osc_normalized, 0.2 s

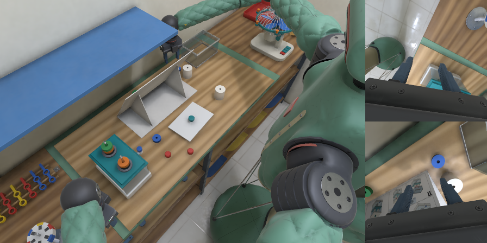R 763 -394 130, -1 0 -100, -55 -83 1, 60. L 552 455 250, 0 0 -100, 100 -6 0, 56. Base. Camera 261 507 1021, 25 -51 -82, -90 -43 0

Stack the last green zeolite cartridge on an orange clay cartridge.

[0.125, 0.151, -0.137, 0.000, 0.000, 0.000, -0.09, -0.002, 0.000, 0.001, 0.000, 0.000, 0.000, -0.03, 0.000, 0.000, 0.000]
